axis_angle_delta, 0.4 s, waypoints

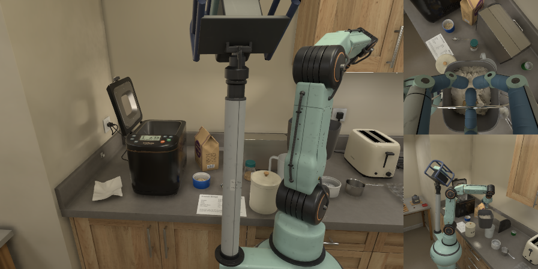R 356 -99 466, 29 46 -84, 50 -82 -27, 10, tips 0 -13 132, 11 6 133, -12 7 132. Base. Camera -645 243 699, 93 8 -37, 8 -100 -1

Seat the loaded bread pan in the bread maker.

position: 5.2 4.5 5.2; rotation: 0.04 -0.09 -1.00 31.4; gripper: 0.0; thumb: 0.0 0.0 0.0; index: 0.0 0.0 0.0; middle: 0.8 -0.5 -0.6
base: 0.0 0.0 0.0
